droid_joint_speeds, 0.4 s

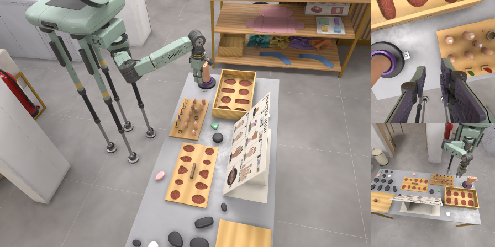R joints 47 106 -76 90 -74 103 48, 747 0 167, 0 0 -100, -2 -100 0, 22. Torso joints 613. Base. Camera 1274 -1027 1125, -36 55 -75, 89 44 -10

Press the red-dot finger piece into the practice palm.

[0.13, 0.00, -0.09, 0.00, 0.00, -0.10, -0.84, 0.81, 0.001, 0.000, 0.000, 0.000]
